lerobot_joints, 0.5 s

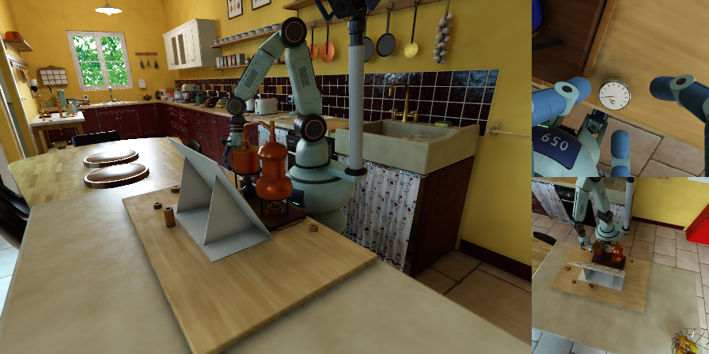R joints 23 2 138 19 33 58, 303 -90 112, 11 11 -99, -11 -99 -12, 56, tips 0 -36 146, 31 18 146, -31 18 147. Torso joints 308. Base. Camera 815 935 477, -50 -79 -34, -84 55 -4
{"j1.pos": 22.9, "j2.pos": 2.3, "j3.pos": 138.2, "j4.pos": 19.3, "j5.pos": 32.8, "j6.pos": 58.1, "grip.pos": 39, "thumb_x.pos": 0.0, "thumb_y.pos": -35.6, "thumb_z.pos": 146.3, "index_x.pos": 31.2, "index_y.pos": 17.8, "index_z.pos": 146.5, "middle_x.pos": -31.3, "middle_y.pos": 17.9, "middle_z.pos": 146.7, "t1.pos": 308.1, "forward.pos": 0.0, "left.pos": 0.0, "turn_left.pos": 0.0}

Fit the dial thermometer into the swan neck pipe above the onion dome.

{"j1.pos": 22.1, "j2.pos": 3.3, "j3.pos": 142.1, "j4.pos": 19.9, "j5.pos": 27.3, "j6.pos": 59.9, "grip.pos": 39, "thumb_x.pos": 0.0, "thumb_y.pos": -35.7, "thumb_z.pos": 146.3, "index_x.pos": 31.4, "index_y.pos": 17.7, "index_z.pos": 146.4, "middle_x.pos": -31.6, "middle_y.pos": 17.9, "middle_z.pos": 146.6, "t1.pos": 308.2, "forward.pos": 0.0, "left.pos": 0.0, "turn_left.pos": 0.0}
